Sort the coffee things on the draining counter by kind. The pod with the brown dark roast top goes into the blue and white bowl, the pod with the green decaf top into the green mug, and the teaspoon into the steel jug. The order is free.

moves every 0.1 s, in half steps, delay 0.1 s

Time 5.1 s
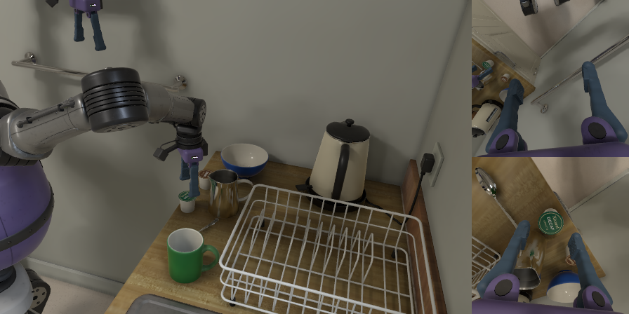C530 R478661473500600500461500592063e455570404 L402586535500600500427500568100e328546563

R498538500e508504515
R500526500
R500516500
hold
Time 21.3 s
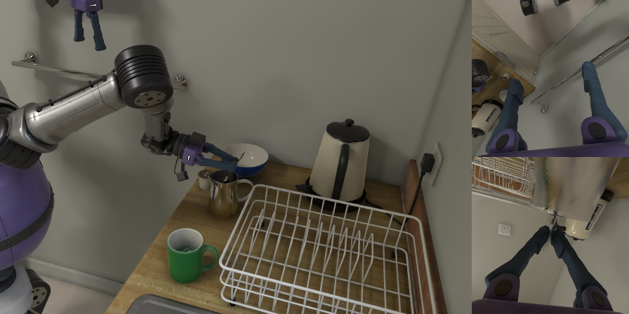C530 R508642472595522478523500597005e462570432 L402586535500600500427500568100e328546563

R494520501
R496514498500500500511
R498508500
hold
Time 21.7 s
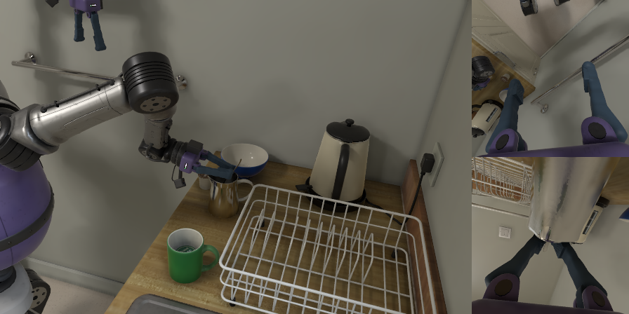C530 R506647473595522478523500597005e463574435 L402586535500600500427500568100e328546563

hold
hold
hold
hold
hold
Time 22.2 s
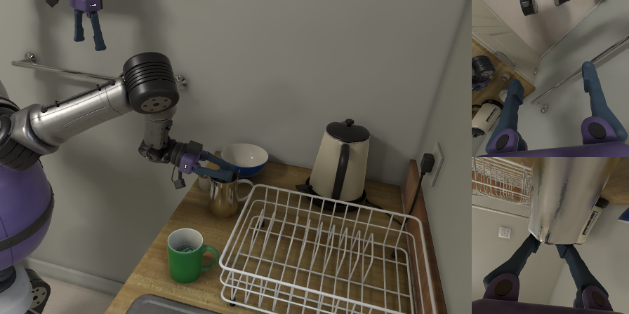C530 R506647473595522478523500597017e463574435 L402586535500600500427500568100e328546563

R500498502
hold
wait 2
R490488505503496508500
R479476512504490516500
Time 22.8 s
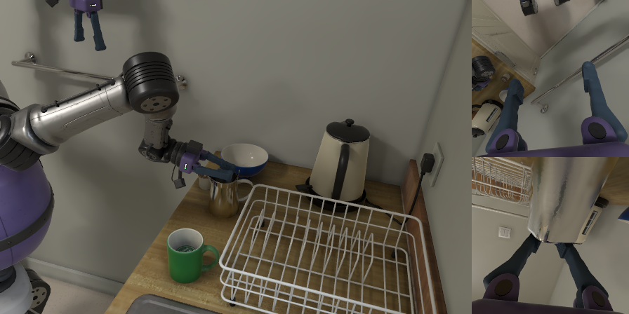C530 R506647473595522478523500597017e463574435 L402586535500600500427500568100e328546563

R470468523504486522500
R466466538503484526540
R465472550503482528540
R466484558503482530540e488486479
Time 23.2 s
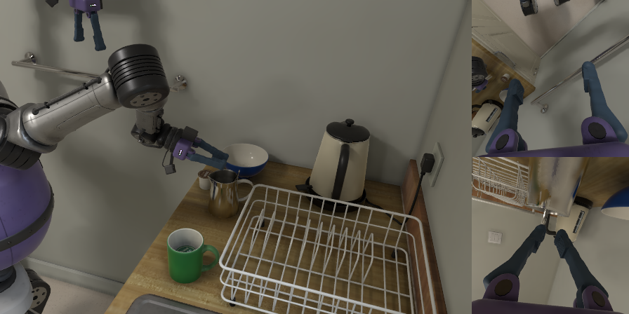C530 R500641478592537488513500599017e459567426 L402586535500600500427500568100e328546563

R466498562501482530540e504512485
R471512563501482530526e512520495
R478532557499482530500e511514509
R481546550499482530500e511516513
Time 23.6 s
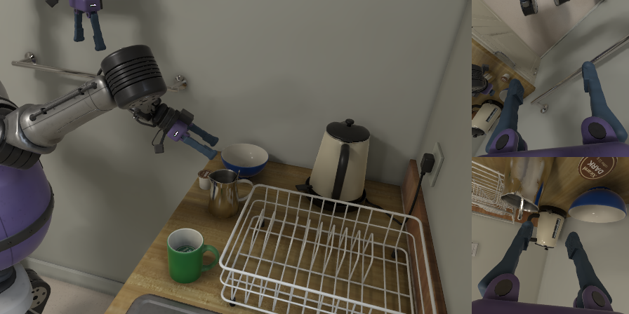C530 R493640492582557501499500600065e459567424 L402586535500600500427500568100e328546563

R486556536499482530500e515522504
R490560523497482528500e514524499
R495550511498486522500e512522495
R496536504498490514500e507518493
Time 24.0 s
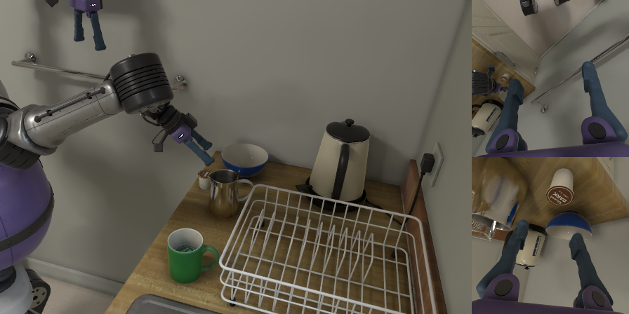C530 R489651500567574509486500599072e462571426 L402586535500600500427500568100e328546563

R498518500499494508500e504510496
hold
R500500500
hold
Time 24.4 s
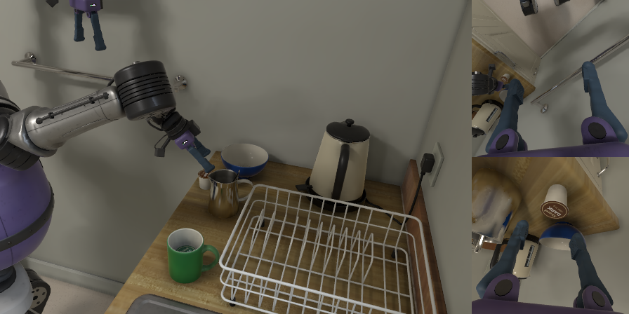C530 R489656501560579512481500598072e463574425 L402586535500600500427500568100e328546563

R500502500
R502516500
R502532500500500500491
R502538500
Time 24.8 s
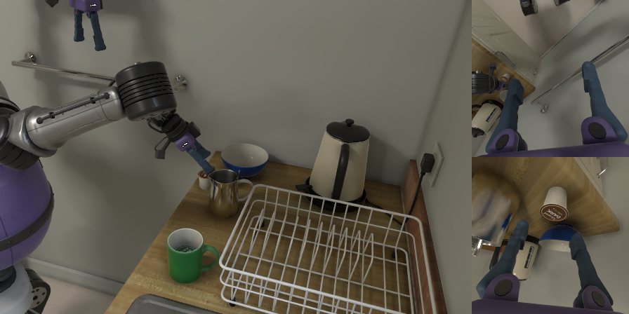C530 R489659501560579512481500598072e463574425 L402586535500600500427500568100e328546563

R502536500
R500530500
R500524500
R500518500
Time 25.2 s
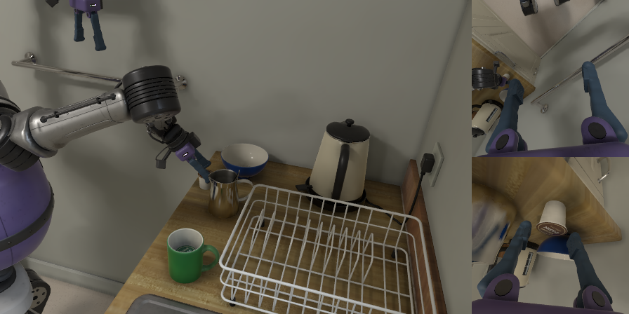C530 R489666501560579512481500598063e465577429 L402586535500600500427500568100e328546563

R500510500
R500504500
hold
hold
R500500500500500500480
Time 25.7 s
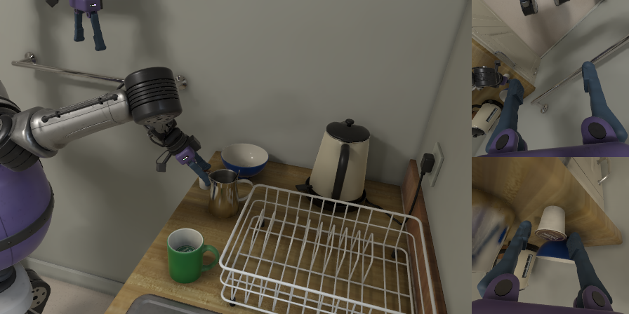C530 R489668501560579512481500598063e465578430 L402586535500600500427500568100e328546563

hold
hold
hold
hold
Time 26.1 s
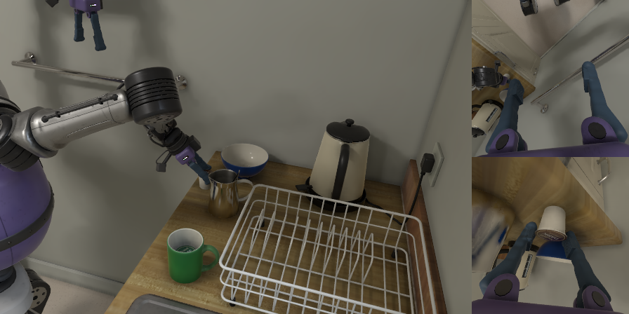C530 R489668501560579512481500598046e465578430 L402586535500600500427500568100e328546563

hold
R500480502500496500500
R502456504500490500500
R511434509500484500500e486480459
R520420516500482500500e483480458
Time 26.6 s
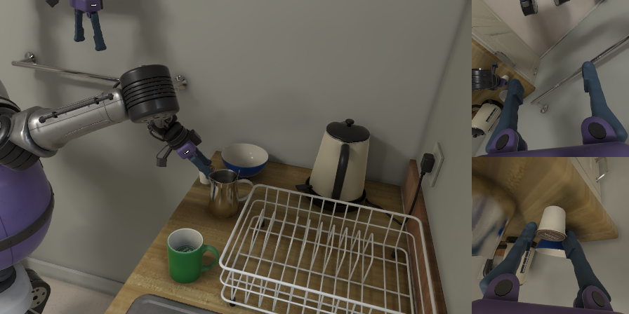C530 R490664501560579514477500597046e464576427 L402586535500600500427500568100e328546563

R535420528500480500500e485480473
R551430541500478500500e491486491
R566450551500476500500
R572472557500476500500
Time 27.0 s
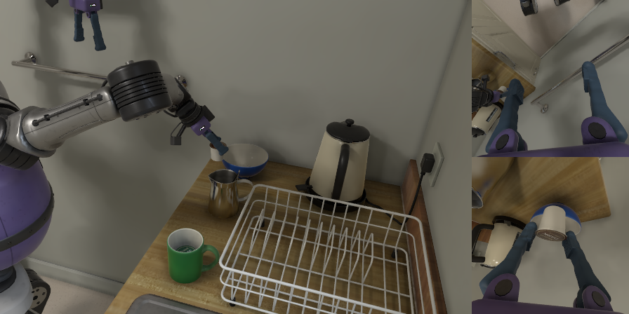C530 R499645509556579525460500592046e461572421 L402586535500600500427500568100e328546563

R574494556500478498500
R570512553500480498500
R550524539500484500500
R531528525502488500500
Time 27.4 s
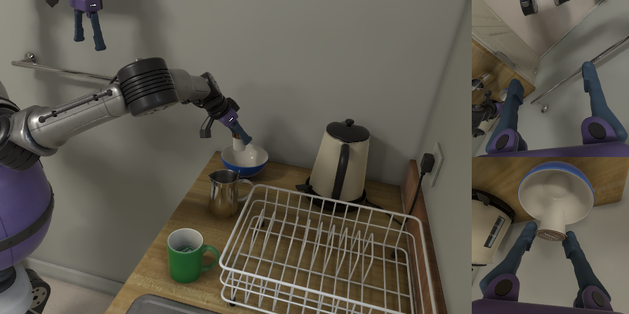C530 R515645521552579533446500584046e463574429 L402586535500600500427500568100e328546563

R513518511
R502506502500498498500
hold
hold
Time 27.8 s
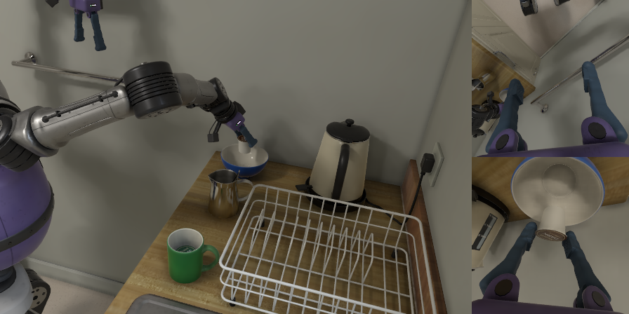C530 R517648523551579535443500582046e465576433 L402586535500600500427500568100e328546563

R502524500e506514501
R502546500
R502556500
R500556502
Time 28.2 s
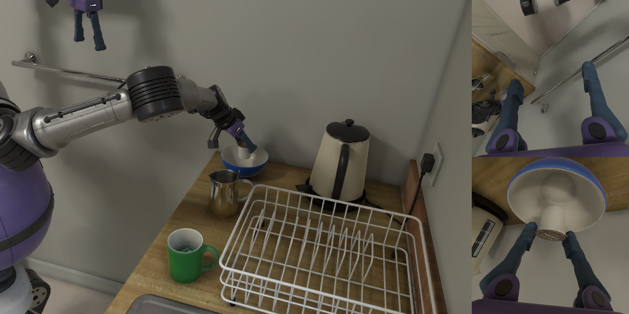C530 R517654523551579535443500582046e466579433 L402586535500600500427500568100e328546563

R500550500
R500540498
R500528500
R500516500500500500514
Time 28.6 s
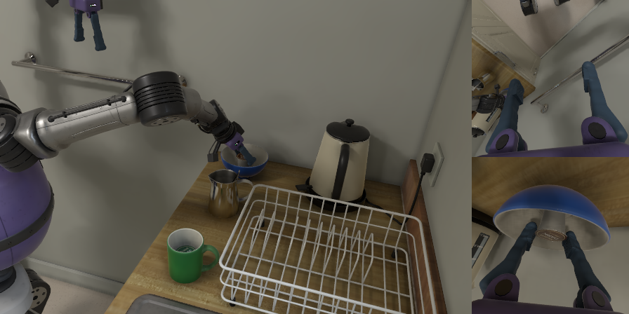C530 R518665523551579535443500582046e467582437 L402586535500600500427500568100e328546563

R498508500
hold
hold
hold
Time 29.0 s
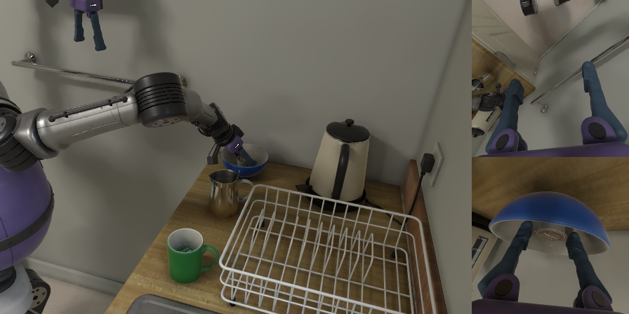C530 R517666523551579535443500582060e467583437 L402586535500600500427500568100e328546563

hold
R494474497
R487444491e493478469
R482418486e487470457
R478404484500500500540e483464456
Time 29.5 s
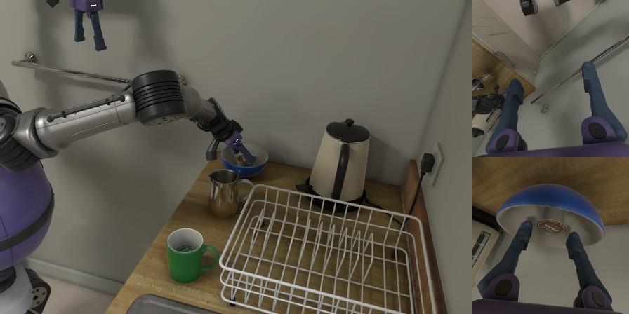C530 R516660522551579535443500582060e467581434 L402586535500600500427500568100e328546563

R476396484
R474398483
R470414479
R470436479
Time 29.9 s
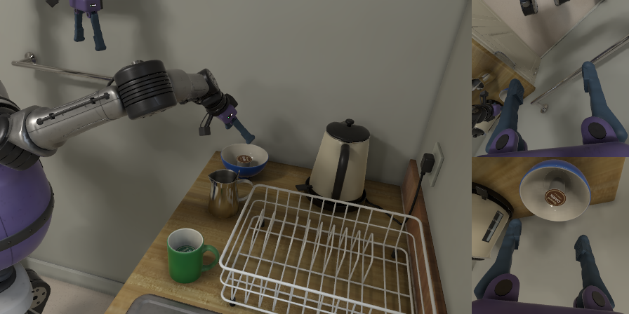C530 R511638518551578535443500582100e462572425 L402586535500600500427500568100e328546563

R480484486
R491528495
R500532498500500502500
hold
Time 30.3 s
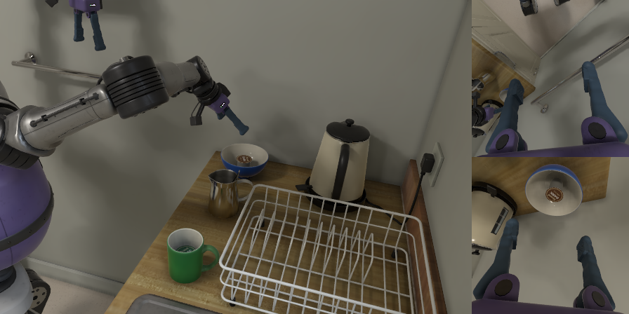C530 R506633515551578535443500582100e460570420 L402586535500600500427500568100e328546563

hold
hold
hold
hold
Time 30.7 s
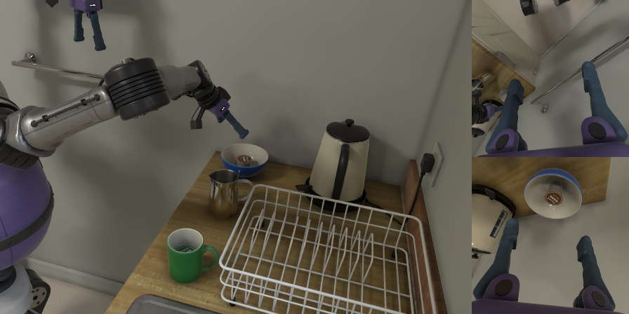C530 R506634515550579535443500582100e461571420 L402586535500600500427500568100e328546563

hold
hold
hold
hold
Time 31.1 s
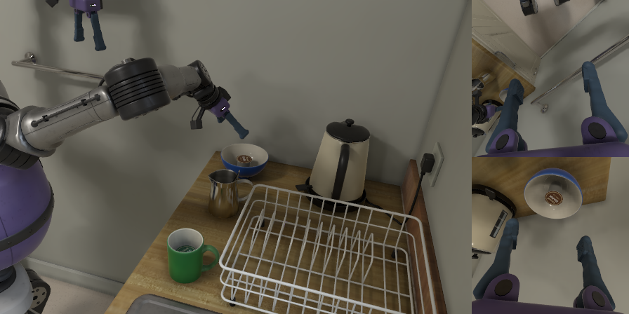C530 R506635515550579535443500582100e461571420 L402586535500600500427500568100e328546563

hold
hold
hold
hold
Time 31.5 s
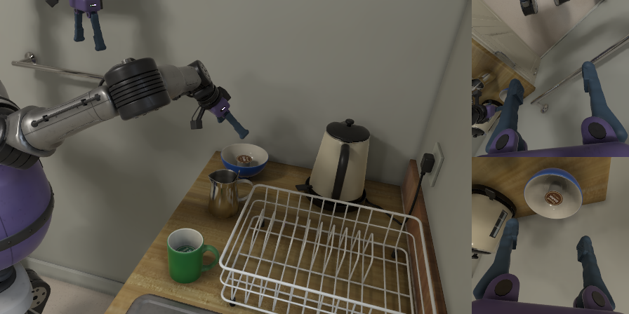C530 R506635515550579535443500582100e461571420 L402586535500600500427500568100e328546563

done
